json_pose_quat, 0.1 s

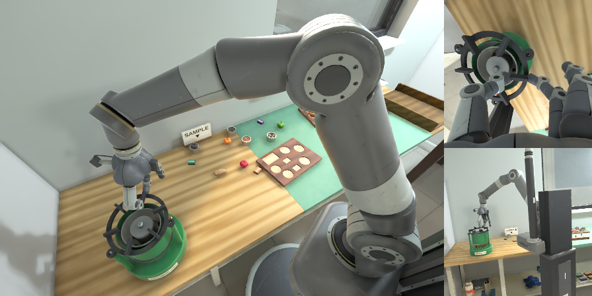R 585 293 242, 0 16 -99, 63 -77 -12, 33, tips 0 -28 176, 30 95 176, 0 28 177, -30 95 176. Camera 184 353 767, 48 -50 -72, -74 -67 -4
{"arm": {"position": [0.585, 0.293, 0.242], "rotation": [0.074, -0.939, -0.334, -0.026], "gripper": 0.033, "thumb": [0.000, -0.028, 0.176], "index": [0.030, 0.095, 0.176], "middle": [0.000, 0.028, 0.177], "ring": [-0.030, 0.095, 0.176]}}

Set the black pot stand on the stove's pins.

{"arm": {"position": [0.585, 0.291, 0.239], "rotation": [0.101, -0.938, -0.332, -0.015], "gripper": 0.018, "thumb": [0.000, 0.002, 0.162], "middle": [0.000, -0.012, 0.160], "ring": [-0.030, 0.096, 0.176]}}
